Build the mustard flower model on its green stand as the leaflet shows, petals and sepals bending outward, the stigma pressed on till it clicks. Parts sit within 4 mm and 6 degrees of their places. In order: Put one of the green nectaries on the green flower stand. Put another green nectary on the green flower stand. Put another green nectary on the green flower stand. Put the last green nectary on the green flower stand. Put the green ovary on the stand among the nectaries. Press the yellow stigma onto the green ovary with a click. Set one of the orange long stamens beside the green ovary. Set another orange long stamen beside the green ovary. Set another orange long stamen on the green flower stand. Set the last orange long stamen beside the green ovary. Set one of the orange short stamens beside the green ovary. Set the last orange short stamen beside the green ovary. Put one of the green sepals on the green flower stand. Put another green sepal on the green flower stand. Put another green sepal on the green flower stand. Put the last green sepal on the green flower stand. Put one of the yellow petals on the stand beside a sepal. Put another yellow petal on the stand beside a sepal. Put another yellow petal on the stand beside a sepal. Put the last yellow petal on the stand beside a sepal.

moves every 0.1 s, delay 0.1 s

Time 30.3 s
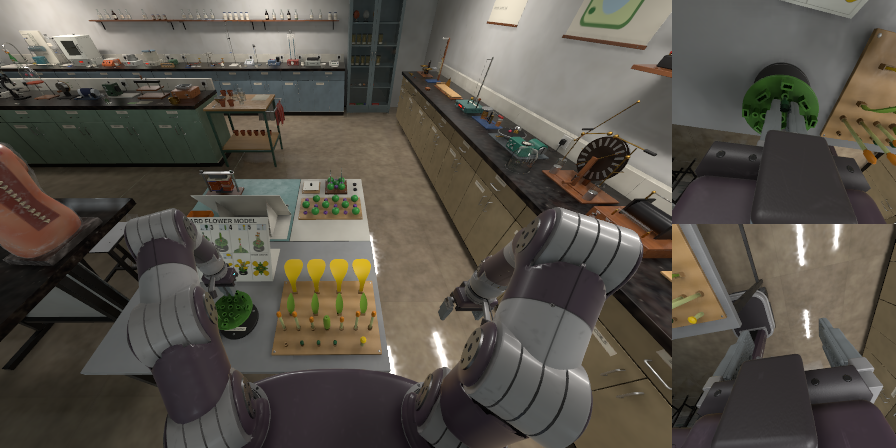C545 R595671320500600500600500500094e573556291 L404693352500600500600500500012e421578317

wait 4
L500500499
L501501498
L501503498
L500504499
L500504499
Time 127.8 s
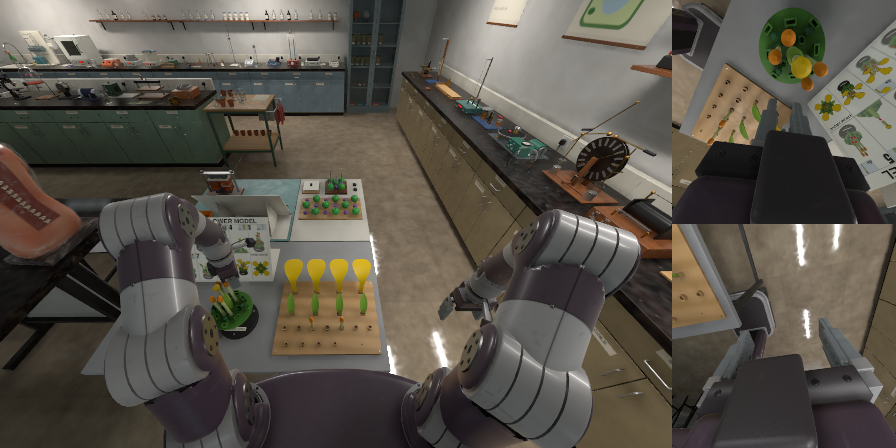C545 R595672320500600500600500500094e572556291 L421668347497600499455499589021e437558304

L558515483498523504500
L557517484498525505504
L556519485498525505500
L555521485499525504500
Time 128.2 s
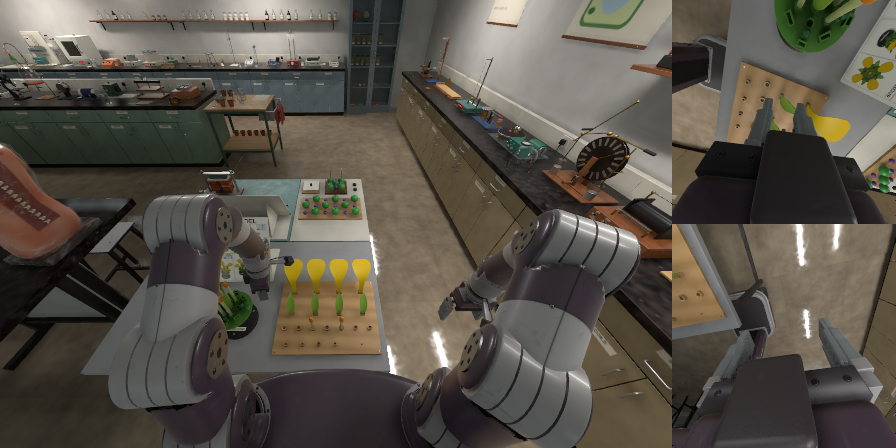C545 R595672320500600500600500500094e572556291 L445674340489599499486500599031e452558304

L554524485499523504500
L552528486500521503500
L547532487500517502500
L539535489501512501500
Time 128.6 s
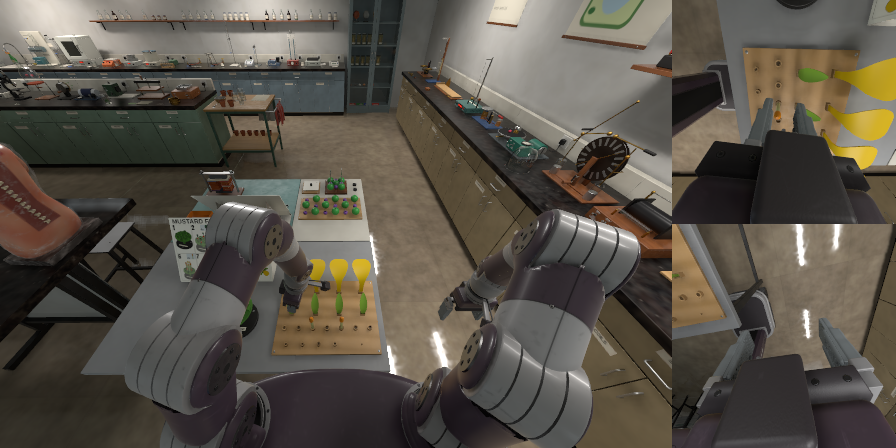C545 R595672321500600500600500500094e572556291 L468685334481598503520501598031e469565305

L524533493501506500500
L511528496
L503519498
L500511499
